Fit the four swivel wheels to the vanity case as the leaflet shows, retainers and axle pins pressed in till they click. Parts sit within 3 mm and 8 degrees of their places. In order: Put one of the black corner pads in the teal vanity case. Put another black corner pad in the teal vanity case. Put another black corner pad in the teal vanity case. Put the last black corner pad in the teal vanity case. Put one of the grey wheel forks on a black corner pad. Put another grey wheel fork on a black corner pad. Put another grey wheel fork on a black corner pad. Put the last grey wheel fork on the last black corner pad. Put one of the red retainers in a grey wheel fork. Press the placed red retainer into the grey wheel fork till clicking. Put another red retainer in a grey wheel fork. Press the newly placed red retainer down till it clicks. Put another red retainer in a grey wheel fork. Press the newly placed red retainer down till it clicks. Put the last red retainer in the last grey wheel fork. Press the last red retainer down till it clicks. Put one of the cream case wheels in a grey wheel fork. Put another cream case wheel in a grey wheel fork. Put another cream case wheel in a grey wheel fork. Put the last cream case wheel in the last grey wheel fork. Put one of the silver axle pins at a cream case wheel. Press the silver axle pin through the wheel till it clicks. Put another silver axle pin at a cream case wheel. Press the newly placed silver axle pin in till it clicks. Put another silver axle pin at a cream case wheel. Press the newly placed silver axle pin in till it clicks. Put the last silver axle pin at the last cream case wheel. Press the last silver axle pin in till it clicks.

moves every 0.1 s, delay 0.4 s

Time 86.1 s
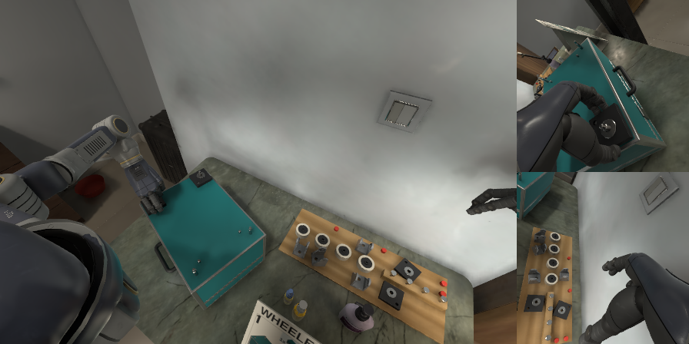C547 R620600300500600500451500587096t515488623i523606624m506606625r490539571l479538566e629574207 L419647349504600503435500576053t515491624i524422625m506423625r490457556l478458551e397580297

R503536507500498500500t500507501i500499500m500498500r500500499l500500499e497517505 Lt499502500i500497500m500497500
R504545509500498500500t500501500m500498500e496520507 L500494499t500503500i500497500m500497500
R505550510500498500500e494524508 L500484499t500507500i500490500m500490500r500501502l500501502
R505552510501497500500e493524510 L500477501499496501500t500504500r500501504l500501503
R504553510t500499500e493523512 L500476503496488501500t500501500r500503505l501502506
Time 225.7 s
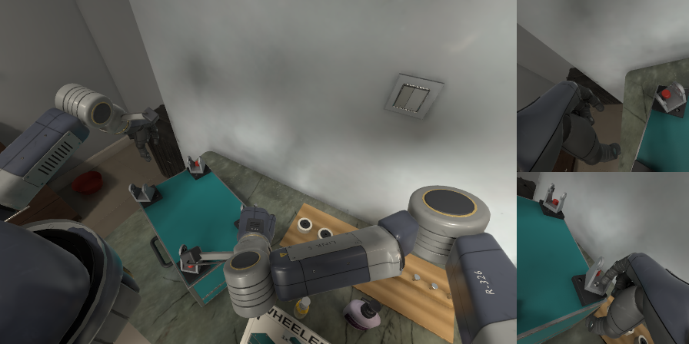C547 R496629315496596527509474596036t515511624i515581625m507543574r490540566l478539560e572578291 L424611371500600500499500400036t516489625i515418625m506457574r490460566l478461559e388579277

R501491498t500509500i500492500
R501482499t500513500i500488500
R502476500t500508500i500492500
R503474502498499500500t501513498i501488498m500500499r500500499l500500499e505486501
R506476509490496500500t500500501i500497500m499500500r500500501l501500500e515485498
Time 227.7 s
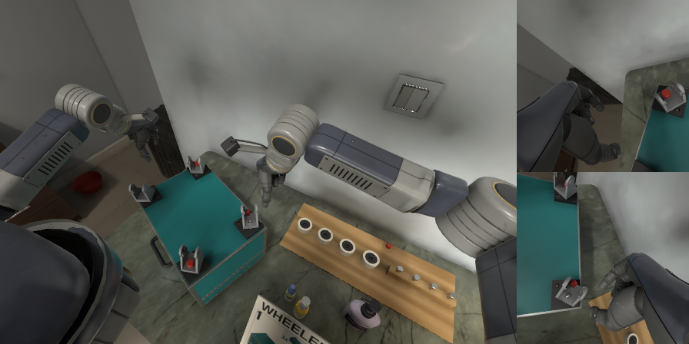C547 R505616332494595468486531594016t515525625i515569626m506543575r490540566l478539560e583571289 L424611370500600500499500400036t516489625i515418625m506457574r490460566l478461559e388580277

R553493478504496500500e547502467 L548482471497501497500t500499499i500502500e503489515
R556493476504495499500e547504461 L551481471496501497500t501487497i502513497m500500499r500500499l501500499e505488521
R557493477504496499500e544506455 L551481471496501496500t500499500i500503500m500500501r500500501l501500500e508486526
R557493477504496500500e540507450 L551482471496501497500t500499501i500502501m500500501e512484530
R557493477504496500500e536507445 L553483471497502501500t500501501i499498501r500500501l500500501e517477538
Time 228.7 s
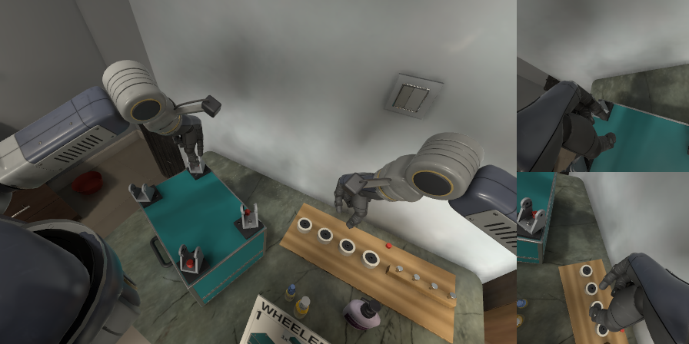C547 R553610314497598481476518595016t515525625i515569626m506543575r490540566l478539560e620576256 L467596347505599490495490401011t515472624i516436625m506457574r490460566l479461559e392568294

R556493477504495499500e499510448 L538540484504503515500e566476534
R556493477505496499500e495510454 L527544490505502514500e561495527
R556493477505496499500e493509460 L516538494504502511500e546508518
R555492477504496499500e492507468 L508527496502502507500i500499500e529509510
R552492479504496500500e493504476 L503514498501501503500
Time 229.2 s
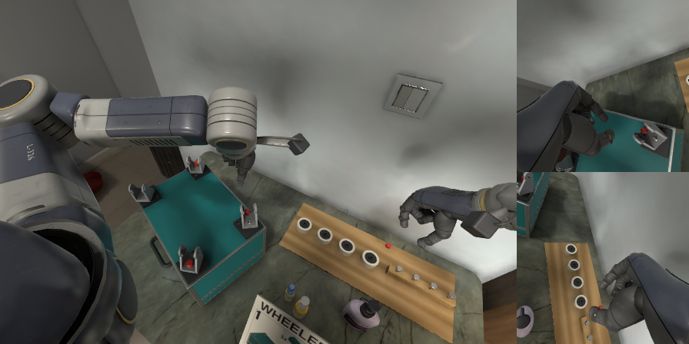C547 R584606303499599489468510594016t515525625i515569626m506543575r490540566l478539560e628582223 L494602334483598493491491401007t515469624i515438625m507457574r490460566l478461560e418551320

R547494481503496499500e495502483 L500504499
R537495484503497499500e497500490
R525496489502498499500
R512498494
hold
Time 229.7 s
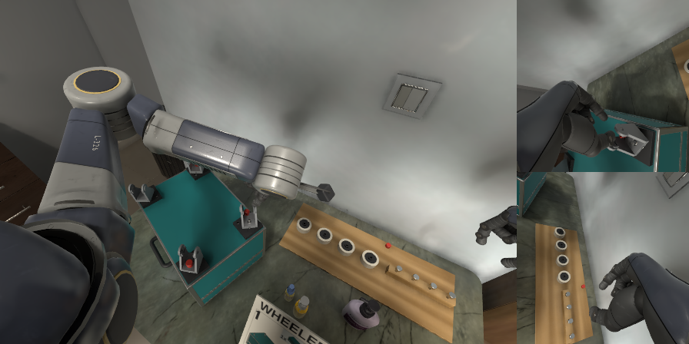C547 R614603292499600498462501592016t515525625i515569626m506543575r490540566l478539560e624586202 L500617332468595498490494401009t515470624i515437625m507457574r490460566l478461560e440551329

R499499500
R498499500500500500500 L498500499
L498501499
L495505500497500499500
L492510501495500497500
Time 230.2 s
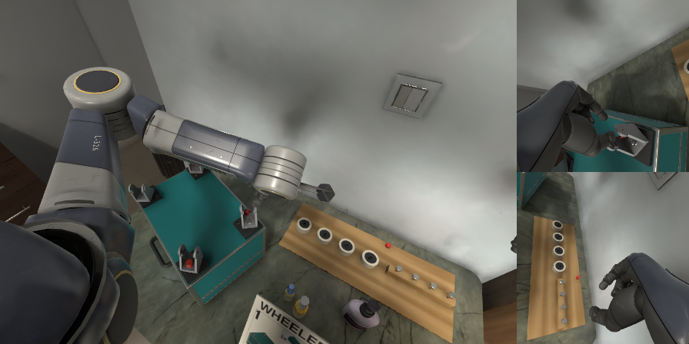C547 R624602288500600500459500591016t515525625i515569626m506543575r490540566l478539560e623587199 L500617332468595498490494401009t515470624i515437625m507457574r490460566l478461560e440551329

L492512501496500497500
L493511500
L495510499499501500500
L496509499
hold
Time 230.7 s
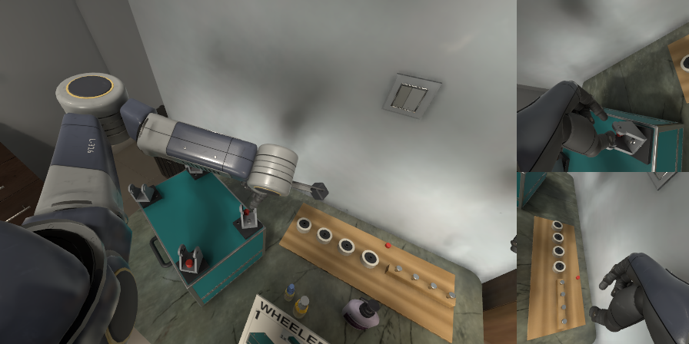C547 R623602288500600500459500591016t515525625i515569626m506543575r490540566l478539560e623587199 L498620332471595494490490401009t515470624i515437625m507457574r490460566l478461560e436553329

hold
L499500499
hold
hold
hold
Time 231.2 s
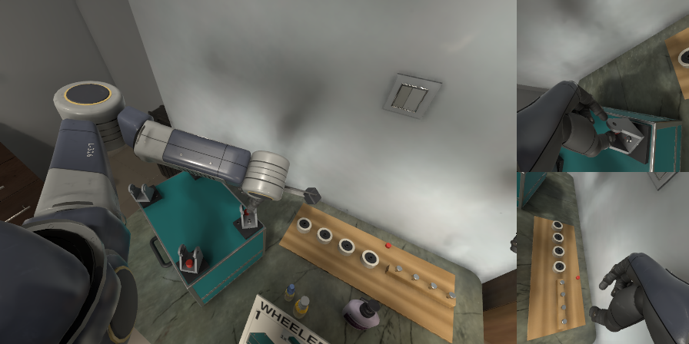C547 R623602288500600500459500591016t515525625i515569626m506543575r490540566l478539560e623587199 L497624332471595492489489401009t515470624i515437625m507457574r490460566l478461560e433556328

hold
L498500500
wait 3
L499501499
L499503499500499499500
L498505499
L497505499
L497505499
L498505499
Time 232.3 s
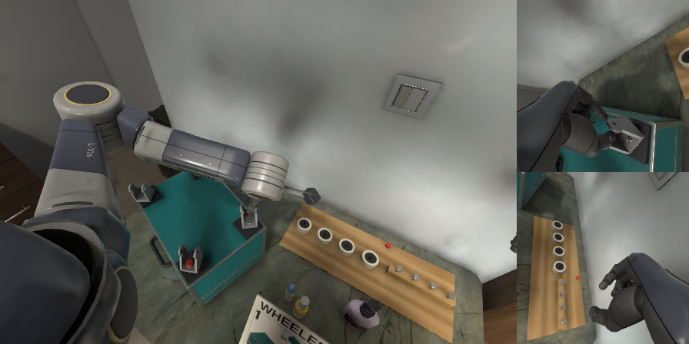C547 R623602288500600500459500591016t515525625i515569626m506543575r490540566l478539560e623587199 L496625332471595492489489401009t515470624i515437625m507457574r490460566l478461560e433556328

L498505499
L497505499e499498500
L497504499e499498500
L498504498
L498504498
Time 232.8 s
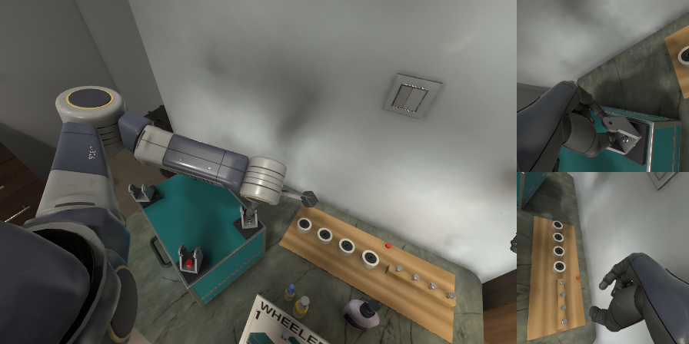C547 R623602288500600500459500591016t515525625i515569626m506543575r490540566l478539560e623587199 L496628332472596492489489401009t515470624i515437625m507457574r490460566l478461560e433558328

L498504499
L498503500
L498502499
L498501499
hold
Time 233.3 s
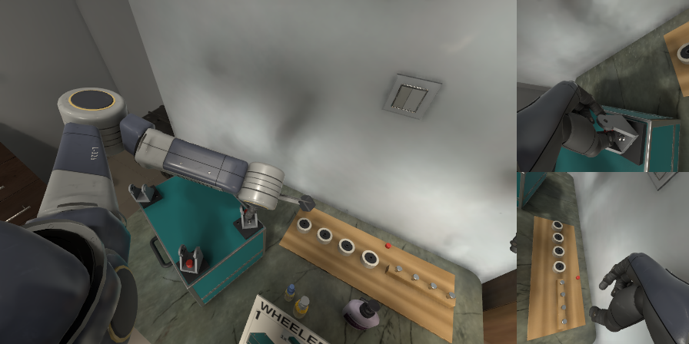C547 R623602288500600500459500591016t515525625i515569626m506543575r490540566l478539560e623587199 L495631332472596492489489401009t515470624i515437625m507457574r490460566l478461560e432559328

hold
Lt500496500i500504500
Lt500495500
Lt500495500i501505500
Lt500495500i501505500
Lt500495500
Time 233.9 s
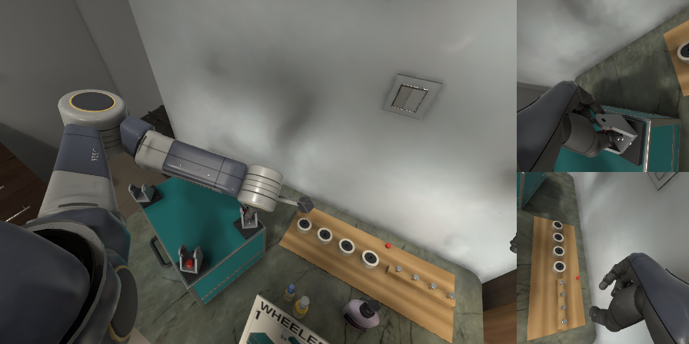C547 R623602288500600500459500591016t515525625i515569626m506543575r490540566l478539560e623587199 L495632332472596492489489401009t515470624i515437625m507457574r490460566l478461560e432559328

Lt500497499i500504499r500500499l501500499
Lt500495498i500506498m500500497r500500497l501500497
hold
Lt500492498i501508498m500500497r500500497l500500497
Lt501492498m500500497r500500497l500500498
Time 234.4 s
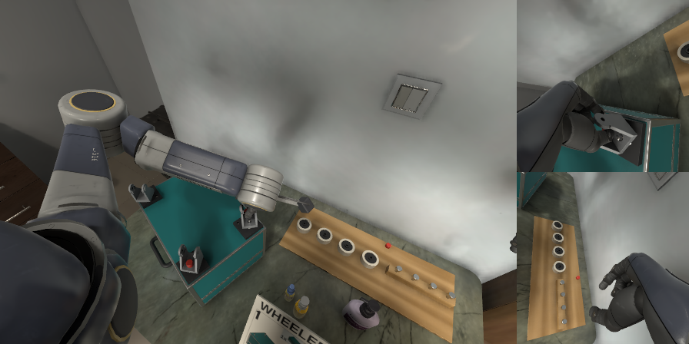C547 R623602288500600500459500591016t515525625i515569626m506543575r490540566l478539560e623587199 L495632332472596492489489401001t515465625i516441626m507457574r490460566l478461560e432559328

hold
Lm500500497r500499498l500499498
L499499499
L499496500
L499492501m500500498r500499498
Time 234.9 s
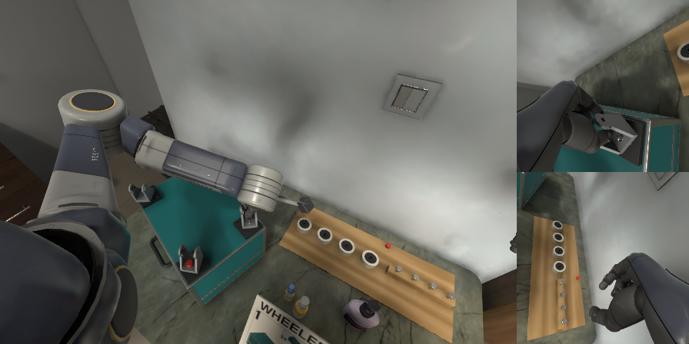C547 R623602288500600500459500591016t515525625i515569626m506543575r490540566l478539560e623587199 L495632332472596492489489401001t515465625i516442626m507456570r490460562l479461556e432559328

L500491501
L500490502
L500489503
L501487503
L502485503
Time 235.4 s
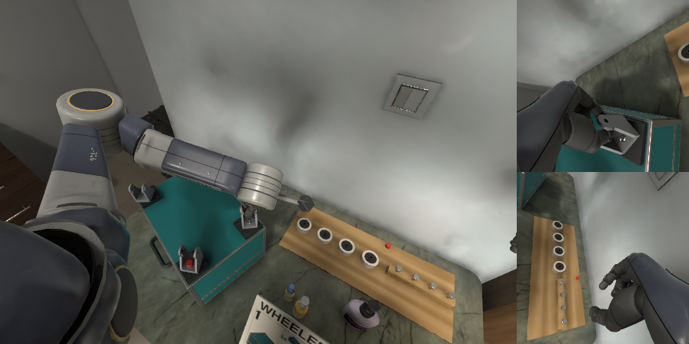C547 R623602288500600500459500591016t515525625i515569626m506543575r490540566l478539560e623587199 L495630332472596492489489401001t515465625i516442626m507456567r490459560l478460554e432559328

L502483504e501488499
L501483504
L500484504
L493488505502500501500
L484494505503500502500
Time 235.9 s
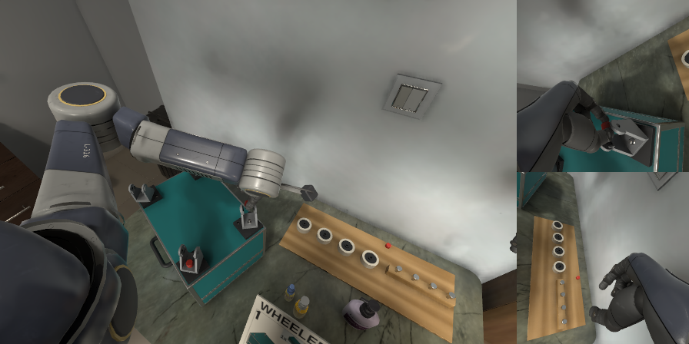C547 R623602288500600500459500591016t515525625i515569626m506543575r490540566l478539560e623587199 L496624334472596492489489401001t515465625i516442626m507456566r490459559l478460554e431556327

L476502505505500503500
L470509505507500504500
L471515504507501505500e486500494
L474518503506501504500e490500494
L478521503506500504500
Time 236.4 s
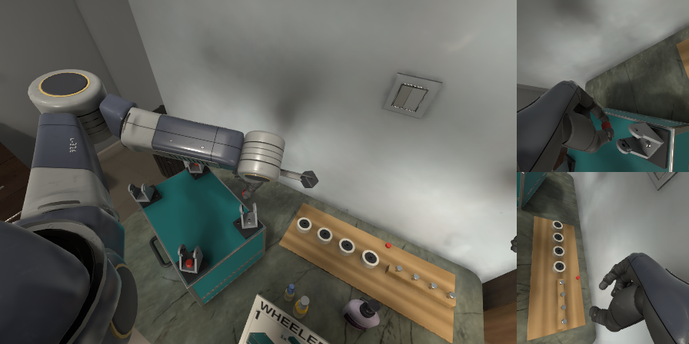C547 R623602288500600500459500591016t515525625i515569626m506543575r490540566l478539560e623586199 L493616337470595494490491401001t515465625i516442626m507456566r490459559l478460554e429551326

L480522502506500503500
L483520501505500503500
L486516501504500503500
L492509500
L497503500
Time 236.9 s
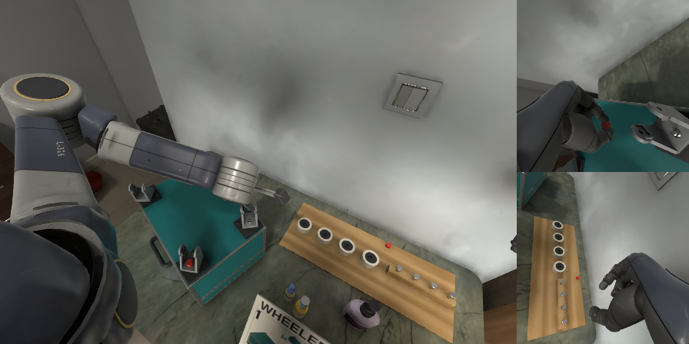C547 R623601288500600500459500591016t515525625i515569626m506543575r490540566l478539560e623586199 L479624340463593506489502401001t515465625i516442626m507456566r490459559l478460554e422551323

L499500499
hold
L499500499
L499505499
L499510499e504506502
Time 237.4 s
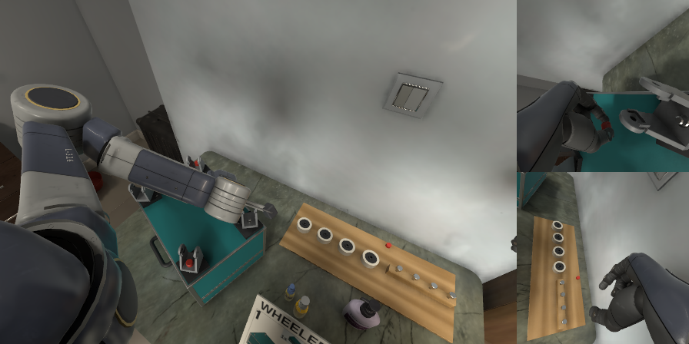C547 R623601288500600500459500591016t515525625i515569626m506543575r490540566l478539560e623586199 L473631341459591511489507401001t515465625i516442626m507456566r490459559l478460554e420555322

L500511499e505506503
L500510500e504504503
L499508499
L499506499
L499503499
hold
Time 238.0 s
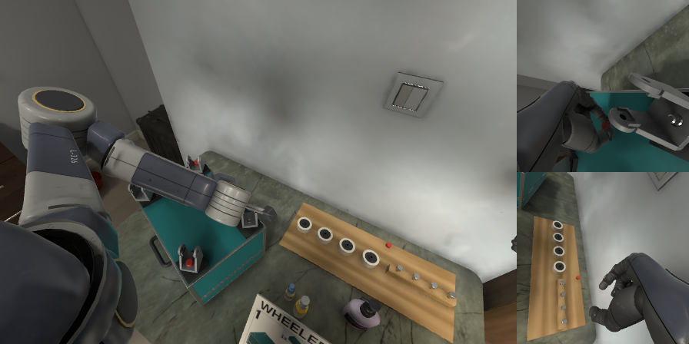C547 R623601288500600500459500591016t515525625i515569626m506543575r490540566l478539560e623586199 L473634341459591511489507401001t515465625i516442626m507456566r490459559l478460554e421556323

hold
Lt501497499i500504499
Lt501500500i500501500
Lt500502500i500499500
Lt500503500i500498499
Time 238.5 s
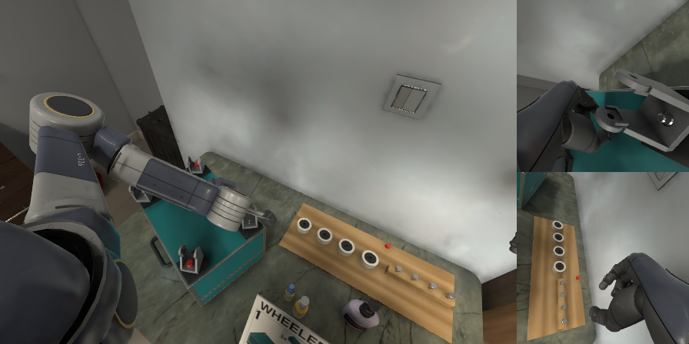C547 R623602288500600500459500591016t515525625i515569626m506543575r490540566l478539560e623587199 L473638341459591511489507401000t514465624i516442626m507456566r490459559l478460554e422559324

Lt500505500i499497499
Lt501509500i499492499m500500502r500500502l500500501
Lt501519500i499485499m500500505r500501504l501501503
Lt502520500i500488500r500501505l501502503
Lt502518500m499500505r500501504l500501504
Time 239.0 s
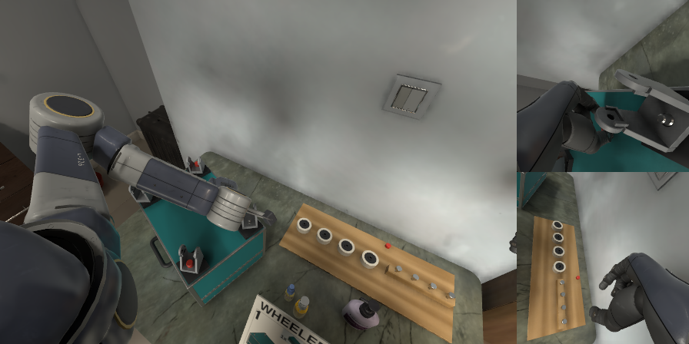C547 R623602288500600500459500591016t515525625i515569626m506543575r490540566l478539560e623587199 L473638341460591511489507401002t514465624i516440626m507456566r490459559l478460554e422559324

Lt503513500l500500502
Lm500500503r500500502
Lt504505500l500500501
Lt504502501m500500501
Lt504501501
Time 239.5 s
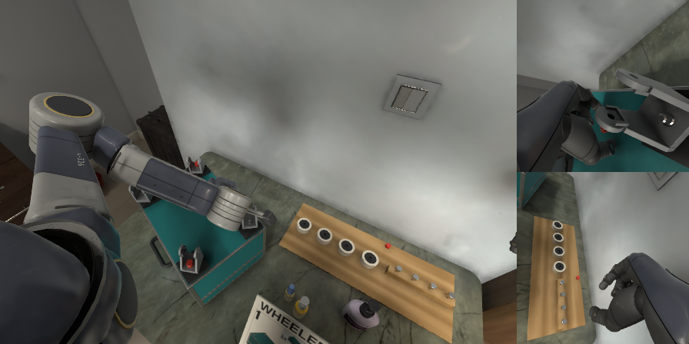C547 R623602288500600500459500591016t515525625i515569626m506543575r490540566l478539560e623587199 L473638341459591511489507401027t513483624i515426625m507456572r490460564l479461558e422559323

L499495499t505499501
L499486500t505498501
L498481501498503497500t501495501
L497484501492511494500t498494500
R499499499 L496488502488517491500t497495500
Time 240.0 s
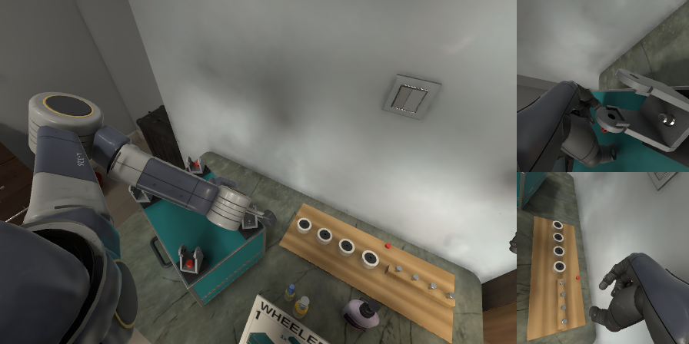C547 R623602288500600500459500591016t515525625i515569626m506543575r490540566l478539560e623587199 L473638341459591511489507401032t514488624i515425626m506457574r490460566l478461559e422559323

L496490503486521489500e453484457
L496491503485522487500e457493454
L496491504484522487500e468491460
L497491505485522487500
L498493506486522487500
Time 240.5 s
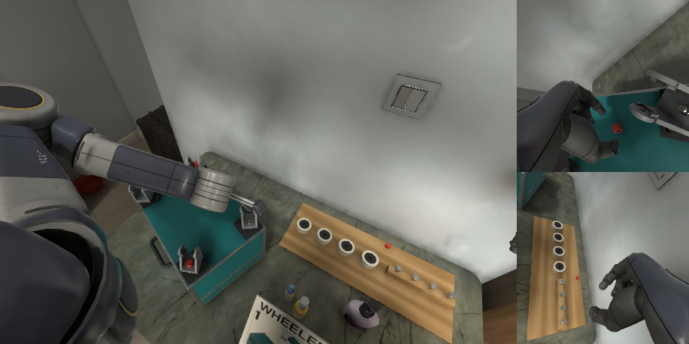C547 R623602288500600500459500591016t515525625i515569626m506543575r490540566l478539560e623587199 L473631341468594506475498403027t516483625i515425626m506457574r490460566l478461559e410550314

L498494507486521488500
L498496506485521488500
L498498504485522487500
L499499503485523487500
L499501503485524487500
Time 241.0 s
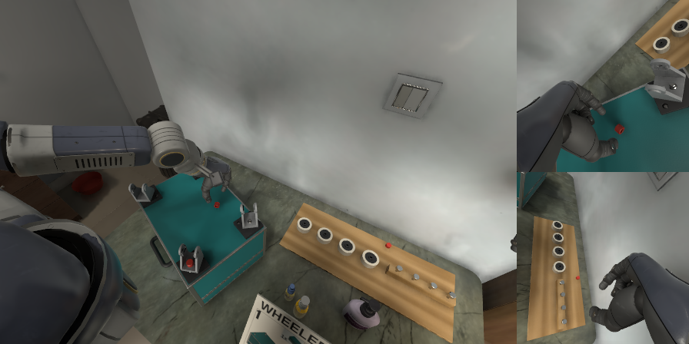C547 R624601288500600500459500591016t515525625i515569626m506543575r490540566l478539560e623586199 L472627343487599489440483422025t515481625i515425626m506457574r490460566l478461559e395545296

L499503503485523488500
L500504503485522489500
L500505503486521489500
L499506503488518491500
L499505502491513494500e524508520
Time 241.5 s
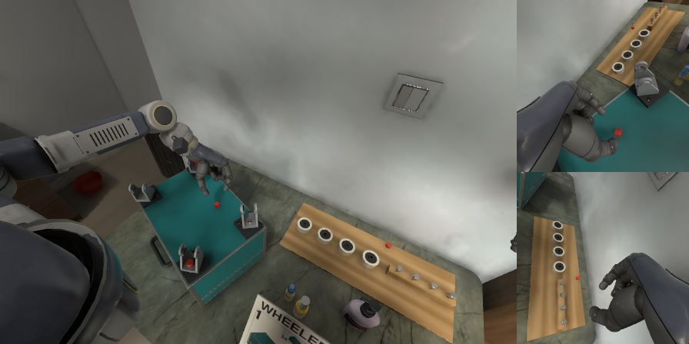C547 R624601288500600500459500591016t515525625i515569626m506543575r490540566l478539560e624586199 L472625345501592462409485462025t515481625i515425626m506457574r490460566l478461559e396565300

L499503500495508496500
L499501499498504498500
hold
hold
hold
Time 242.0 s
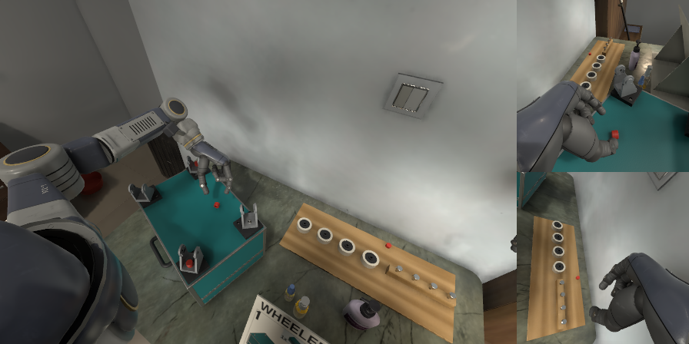C547 R624602288500600500459500591016t515525625i515569626m506543575r490540566l478539560e623586199 L472628346501581442400498496025t515481625i515425626m506457574r490460566l478461559e409575313

L500504498500503501500t500495500i500505500
L500509496500507501500
L501513494500509501500t500495500i500505500
L501514494500509500500t500495499i500506499
L500512494500506500500t501482495i502519495m500500498r500500498l501500498
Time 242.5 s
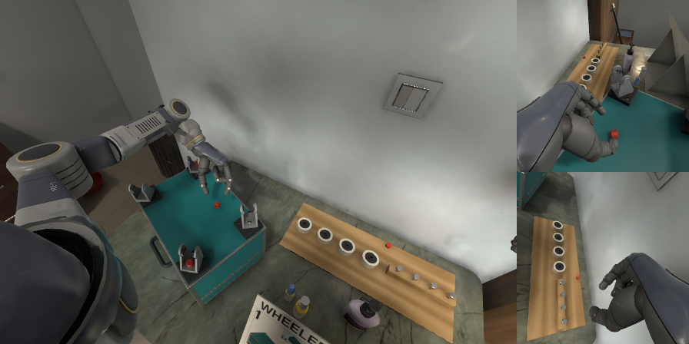C547 R624602288500600500459500591016t515525625i515569626m506543575r490540566l478539560e623586199 L472628346500579439400501501025t515481625i515425626m506457574r490460566l478461559e411576314

L499510495500503500500t500494499i500506499m500500499r499500500l501500500
L498510495t501486496i502512496m500500498r500500498l501499498
L499509495t499509502i498490502m500500501r500500501l500500501
L499505497i498490502
Lt498511503i498488503r500500502
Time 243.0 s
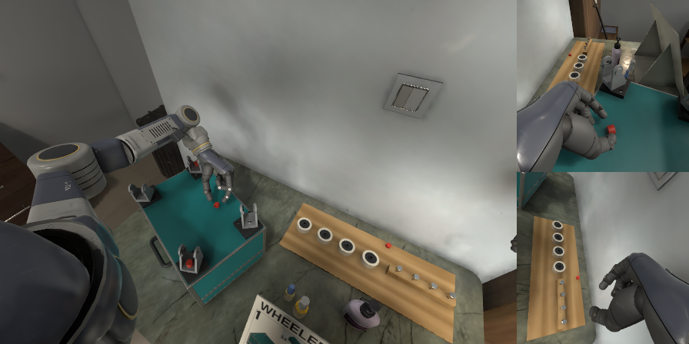C547 R624602288500600500459500591016t515525625i515569626m506543575r490540566l478539560e623586199 L472634344491579439401500514014t515474624i516433625m506457574r490460566l478461559e415579317

Lt499505501i499496501m500500501
hold
Lt499494500i500503500
Lt499495500i500504500
Li500505500
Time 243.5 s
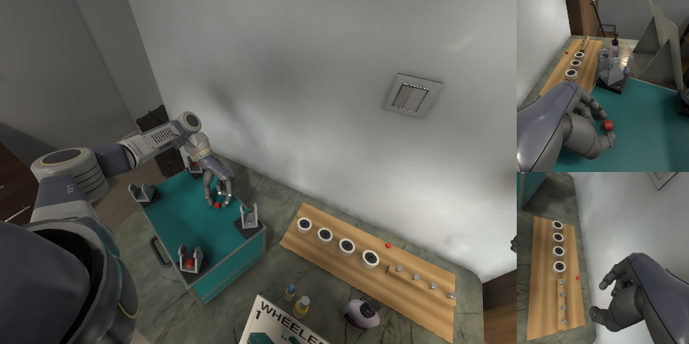C547 R624602288500600500459500591016t515525625i515569626m506543575r490540566l478539560e623586199 L472638343490579440401500516012t516472624i515434625m506457574r490460566l479461559e415581316

Lt499495500i500505500
Li500505500
Lt499495500i500505500
Lt499495500i501506500
Lt499496499i500504499
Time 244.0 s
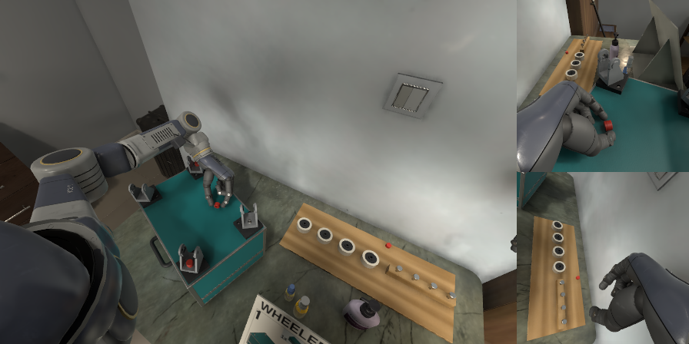C547 R624602288500600500459500591016t515525625i515569626m506543575r490540566l478539560e623586199 L472638343490579440401500515009t516470624i515436625m506457574r490460566l479461559e415581316

Lt500494498i501506498m500500497r500500497l500499498
Ll501500497
Lt499491498i501508498m500500497r500500497l501500497
Lm500500497r500500497l500500498
Lm500500497r500500497l500500498
